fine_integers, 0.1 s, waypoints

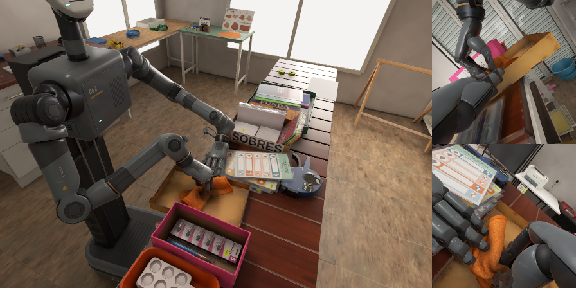R 510 -75 973, 2 1 -100, 100 -5 2, 3, tips 18 33 123, 24 54 126, 6 52 126, -13 47 121. L 510 61 920, 4 -35 -94, -4 94 -35, 29, tips 58 -103 74, 33 -143 97, 6 -155 100, -22 -143 98. Base. Camera 685 -645 1662, -18 76 -63, 96 27 4
51037,-7534,97336,22747,21570,377,317,1827,3301,12347,2404,5372,12589,560,5165,12562,-1261,4747,12068,50980,6132,92013,-764,30610,-5513,2883,5832,-10326,7381,3331,-14262,9666,560,-15456,9984,-2175,-14316,9808,0,0,0

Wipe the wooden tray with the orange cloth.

46201,-6999,97327,22815,21512,294,0,2065,6546,10833,2162,2881,11431,560,3884,11889,-1219,4810,12050,51037,6610,90846,-857,30844,-4972,1372,5959,-10229,7419,3229,-13644,10361,560,-15270,10173,-2101,-13754,10388,-22,-1,0
